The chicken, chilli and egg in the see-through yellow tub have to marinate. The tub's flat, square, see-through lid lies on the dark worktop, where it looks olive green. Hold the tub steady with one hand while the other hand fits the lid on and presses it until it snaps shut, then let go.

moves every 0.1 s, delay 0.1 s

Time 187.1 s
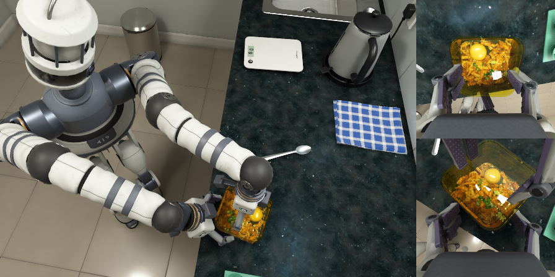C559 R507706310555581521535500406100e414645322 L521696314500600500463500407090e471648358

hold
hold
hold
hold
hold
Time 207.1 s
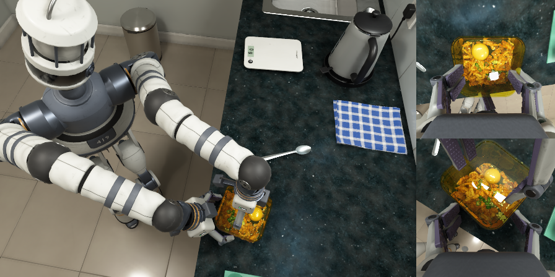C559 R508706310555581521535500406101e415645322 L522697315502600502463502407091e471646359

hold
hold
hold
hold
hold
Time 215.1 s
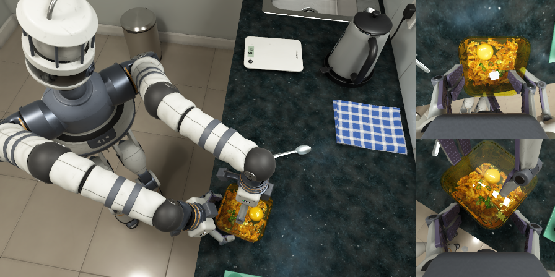C559 R508706310555581521535500406100e415645322 L523696318500600499463499407090e471642361

hold
hold
hold
hold
hold
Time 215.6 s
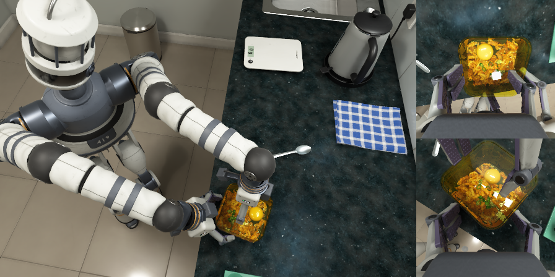C559 R508706310555581521535500406100e415645322 L523696318500600499463499407090e471642361

hold
hold
hold
hold
hold
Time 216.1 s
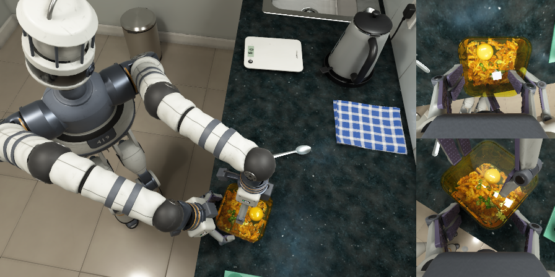C559 R508706310555581521535500406100e415645322 L523696318500600499463499407090e471642361

hold
hold
hold
hold
hold
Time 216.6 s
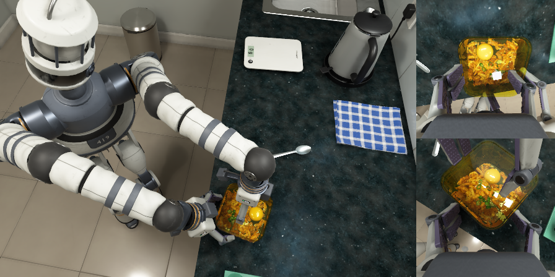C559 R508706310555581521535500406100e415645322 L523696318500600499463499407090e471642361

hold
hold
hold
hold
hold
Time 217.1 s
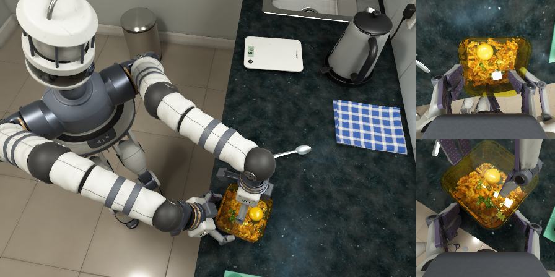C559 R508706310555581521535500406100e415645322 L523696318500600499463499407090e471642361

hold
hold
hold
hold
hold
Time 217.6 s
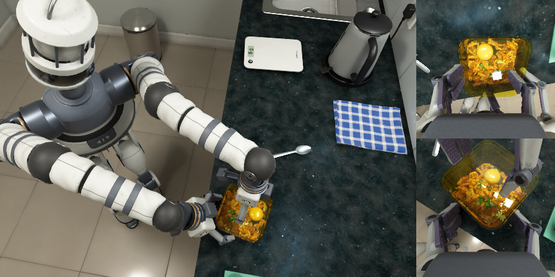C559 R508706310555581521535500406100e415645322 L523696318500600499463499407090e471642361

hold
hold
hold
hold
hold
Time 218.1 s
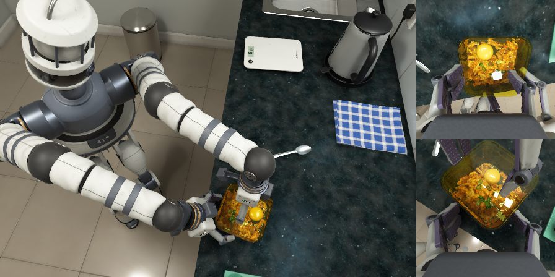C559 R508706310555581521535500406100e415645322 L523696318500600499463499407090e471642361

hold
hold
hold
hold
hold
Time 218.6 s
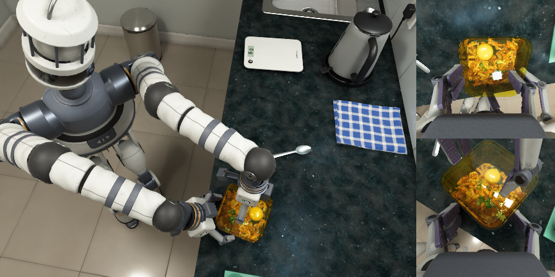C559 R508706310555581521535500406100e415645322 L523696318500600499463499407090e471642361

hold
hold
hold
hold
hold
